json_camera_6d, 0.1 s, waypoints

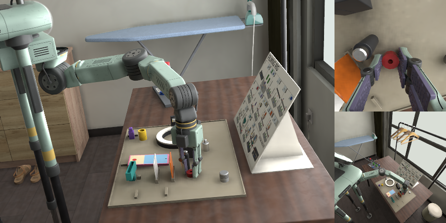R 74 181 1373, 11 92 38, 89 8 -46, 28. Base. Camera 1497, -11 -92 -38
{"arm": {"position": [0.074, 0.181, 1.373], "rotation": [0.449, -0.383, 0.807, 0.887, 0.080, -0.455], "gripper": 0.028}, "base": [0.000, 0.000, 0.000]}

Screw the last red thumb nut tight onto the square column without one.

{"arm": {"position": [0.066, 0.120, 1.352], "rotation": [0.451, -0.385, 0.805, 0.885, 0.073, -0.461], "gripper": 0.019}, "base": [0.000, 0.000, 0.000]}
